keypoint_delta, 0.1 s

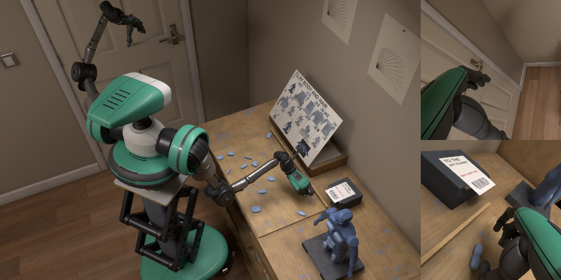R 314 1583 1065, 17 99 -1, 61 -11 -78, 35, tips 15 12 111, 15 81 112, 7 44 74, -10 40 66, -22 39 60. L -436 1005 1579, 0 100 0, -47 0 -88, 96, tips 15 12 123, 21 -106 124, 4 -106 125, -13 -107 122, -28 -104 102. Base. Camera 1633, -6 74 67, 100 9 0

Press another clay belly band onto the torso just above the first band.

R516509508459498504474508504t500500500i500501500m500500499r500500499l500500500 L499500500 B500500500
